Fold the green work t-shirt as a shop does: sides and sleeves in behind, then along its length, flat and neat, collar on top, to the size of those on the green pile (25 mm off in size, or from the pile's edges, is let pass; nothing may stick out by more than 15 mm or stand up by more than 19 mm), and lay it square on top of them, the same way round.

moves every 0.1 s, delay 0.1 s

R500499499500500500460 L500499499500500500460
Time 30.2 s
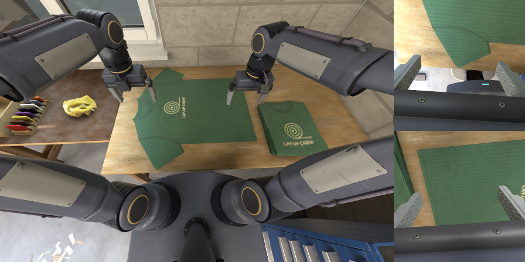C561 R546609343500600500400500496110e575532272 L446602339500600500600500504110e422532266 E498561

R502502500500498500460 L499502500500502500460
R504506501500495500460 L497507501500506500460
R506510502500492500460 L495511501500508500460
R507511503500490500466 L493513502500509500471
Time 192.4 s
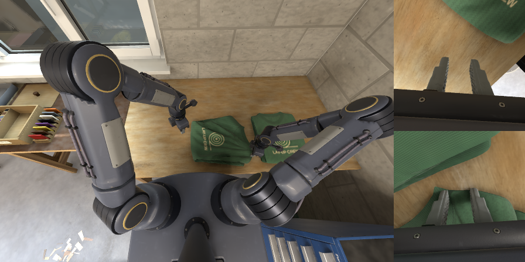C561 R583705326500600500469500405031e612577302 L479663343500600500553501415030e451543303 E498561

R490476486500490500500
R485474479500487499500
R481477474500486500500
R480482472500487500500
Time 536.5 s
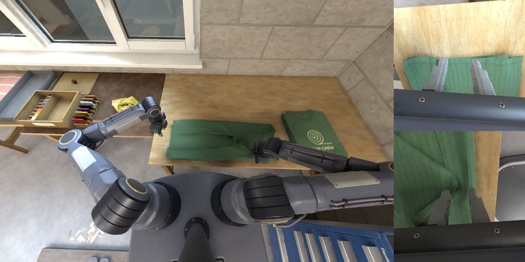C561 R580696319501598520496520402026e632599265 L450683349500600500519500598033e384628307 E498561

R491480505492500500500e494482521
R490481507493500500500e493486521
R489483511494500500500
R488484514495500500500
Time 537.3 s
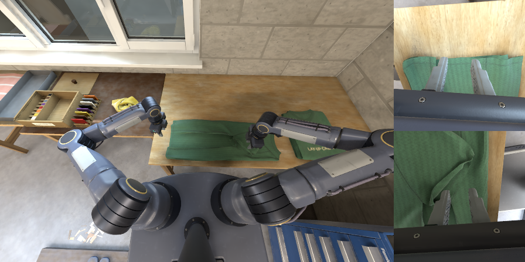C561 R571681328500600501496501400026e626589284 L450683349500600500519500598033e385628307 E498561

hold
hold
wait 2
R502501505500496500516
R505503511500492500500
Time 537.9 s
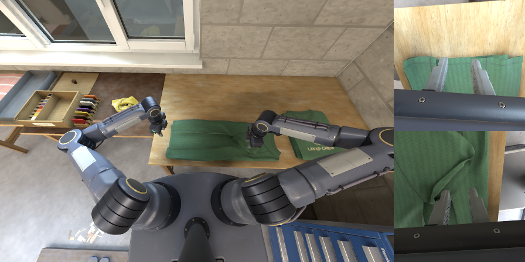C561 R570681329500600500496500400026e626589285 L450683349500600500519500598033e384628307 E498561

R505504513500490500500
R505505514500489500500e501511506
R505507514501488500500
R505509513501487500500
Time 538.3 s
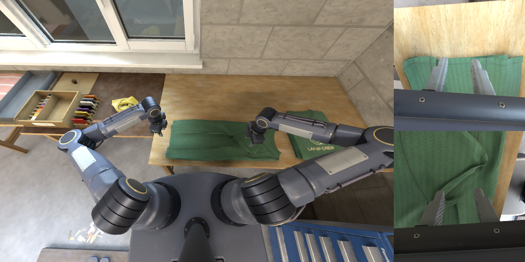C561 R573683335500600499511499401042e626592288 L450683349500600500519500598033e384628307 E498561

R504510511500487500500
R503511510500487500500
R503512510501487500500
R503514509501487500500
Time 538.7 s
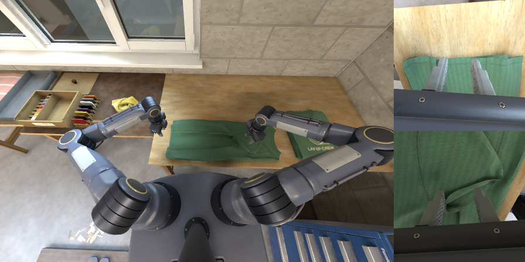C561 R575687340500600500528500404042e625596291 L450683349500600500519500598033e384628307 E498561

R502516507500487499500e500516507
R501517505500488499500
R500516502500488500500
R500515500500488500500
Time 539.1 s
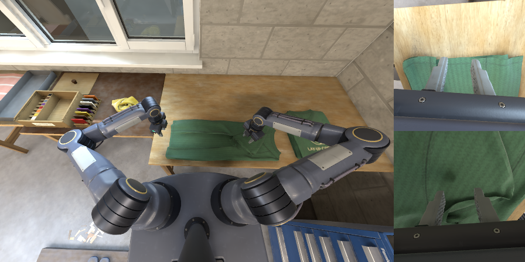C561 R576695344500600500548500412042e625602294 L450683349500600500519500598033e384628307 E498561

R499514498501490500500
R498511498501492500500
R496507496500495500500
R494503495500498500500
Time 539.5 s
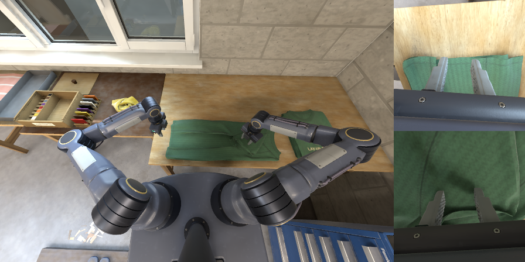C561 R575701344500600500561500420042e624606295 L450683349500600500519500598033e384628307 E498561

R493500494
R493500493
R492500493e500503501
R491499492e500503501
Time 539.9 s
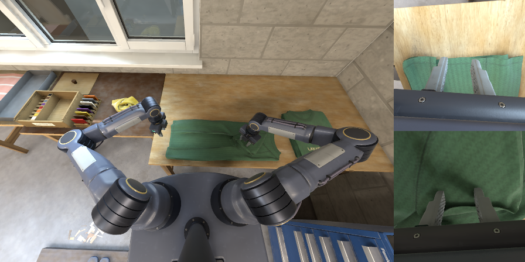C561 R573702342500600500563500422042e624606296 L450683349500600500519500598033e384628307 E498561

R491499491e499502502
R490500490e499503502
R489500491
R489499490
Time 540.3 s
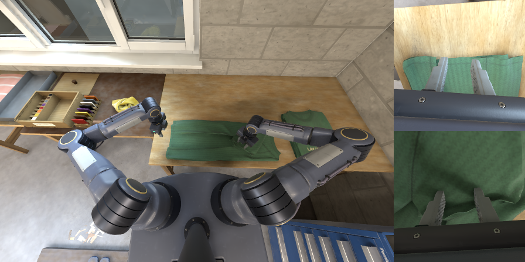C561 R569703338500600500563500422042e624608297 L450684349500600500519500598033e384628307 E498561

R489499490
R488500489
R489500490
R489499491
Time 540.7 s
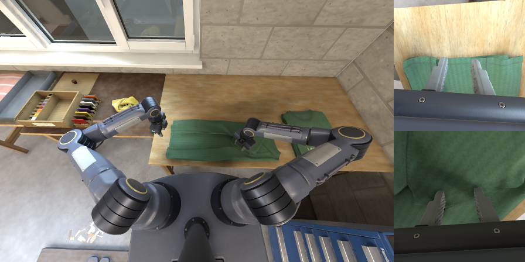C561 R564703334500600500563500422042e623608298 L450683349500600500519500598033e384628307 E498561

R490499491
R490499491
R492499492e499505502
R492498493e499505502
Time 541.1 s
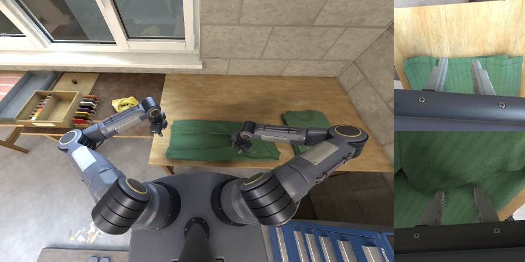C561 R560703331500600500563500422042e622609300 L450683349500600500519500598033e385628307 E498561

R493497494
R493495495500499500500
R493492497500498500500
R493488497500498500500
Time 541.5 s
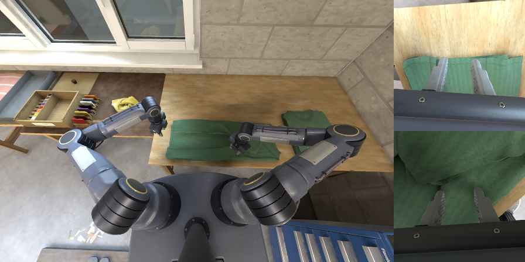C561 R557701329500600500563500423042e622609301 L450683349500600500519500598033e384628307 E498561

R493487498500498500500
R492486500500497500500
R491484502500496500500e496492506
R490482504500496500500e495491507
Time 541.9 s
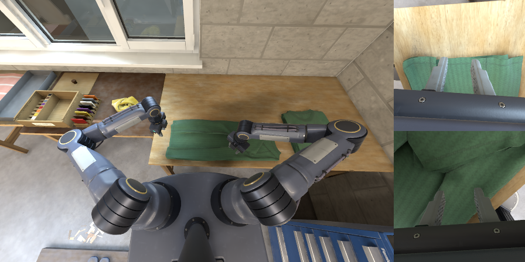C561 R553696328500600500566500425042e620606303 L450683349500600500519500598033e384628307 E498561

R490481506500495500500e495491507
R490481507500495500500
R493488504
R498496501500499500500
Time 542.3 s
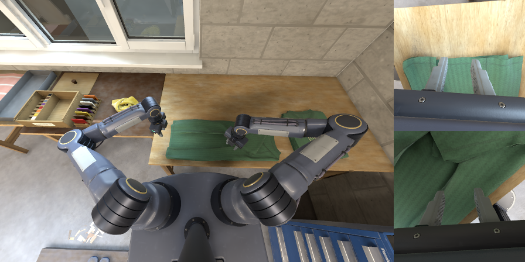C561 R549688331500600500571500430042e618602306 L450683349500600500519500598033e385628307 E498561

hold
hold
R500500499 L509499500500499500500
L518500501500498500500
